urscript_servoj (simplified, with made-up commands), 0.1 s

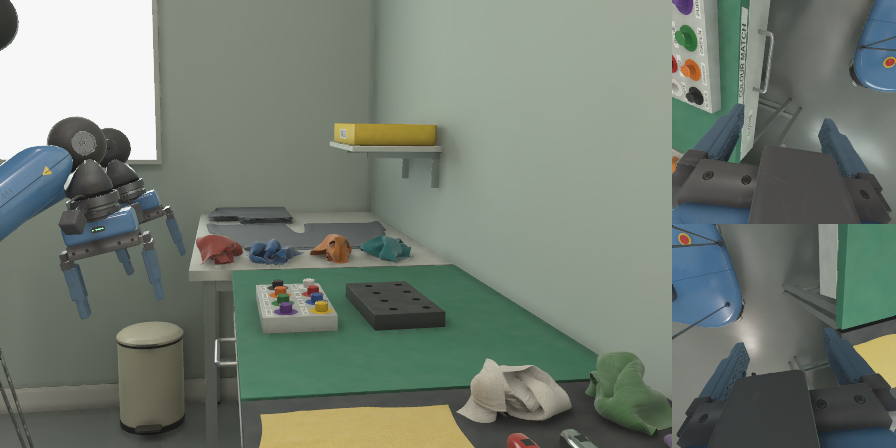R joints -27 -14 140 -6 -115 -66, 333 -113 926, 22 0 -97, 97 0 22, 94. L joints 5 -20 141 2 -101 -94, 356 231 915, 34 -1 -94, -94 1 -34, 94. Torso joints 682. Base. Camera 450 -1079 1181, 19 97 -15, 98 -19 1
right: servoj([-0.4662, -0.2406, 2.4478, -0.1072, -2.0009, -1.1578])
right: rq_move(0)
left: servoj([0.0843, -0.3540, 2.4645, 0.0355, -1.7654, -1.6483])
left: rq_move(0)
set_torso([0.682])
set_base([0.000, 0.000, 0.0000])

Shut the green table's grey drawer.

right: servoj([-0.4109, -0.2559, 2.5017, -0.1068, -2.0122, -1.2155])
right: rq_move(1)
left: servoj([0.1084, -0.3189, 2.5391, 0.0346, -1.9057, -1.6701])
